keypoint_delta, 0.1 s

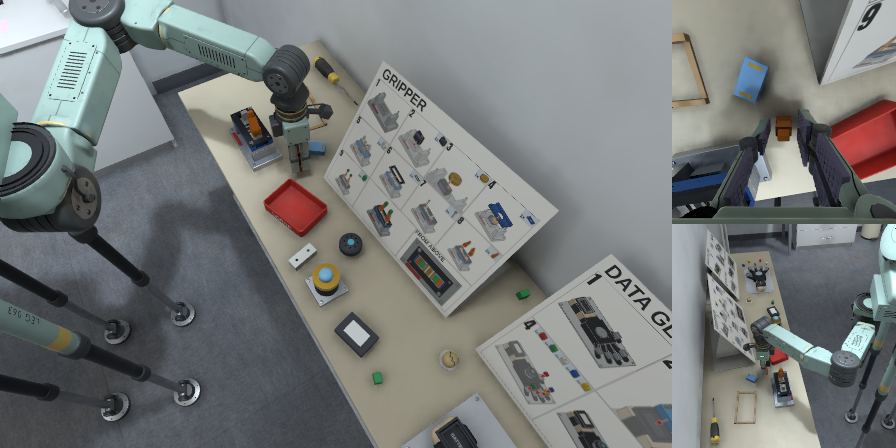R -90 742 599, 0 100 0, 30 0 -95, 34. Base. Camera 784, 0 87 49, 100 0 0

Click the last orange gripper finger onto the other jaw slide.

R500500500508500474492500526 B500500500
